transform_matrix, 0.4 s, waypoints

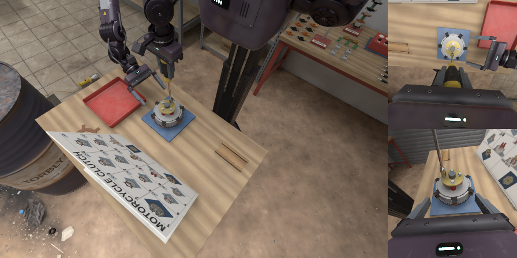R 337 -178 936, 1 84 -54, 100 -1 0, 110. L 319 -91 1109, -1 -1 -100, 0 -100 1, 29. Base. Camera 611 255 1539, -38 -28 -88, -65 76 4
right matrix: 0.005 1.000 0.005 0.337 0.540 -0.007 0.841 -0.178 0.841 -0.002 -0.540 0.936; gripper: 0.110
left matrix: 1.000 -0.002 -0.015 0.319 -0.002 -1.000 -0.006 -0.091 -0.015 0.006 -1.000 1.109; gripper: 0.029
base: 0.000 0.000 0.000

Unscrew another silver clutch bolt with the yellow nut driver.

right matrix: 0.006 1.000 0.005 0.337 0.540 -0.007 0.841 -0.178 0.841 -0.002 -0.540 0.936
left matrix: 1.000 -0.003 -0.017 0.319 -0.003 -1.000 -0.006 -0.091 -0.017 0.006 -1.000 1.105; gripper: 0.000
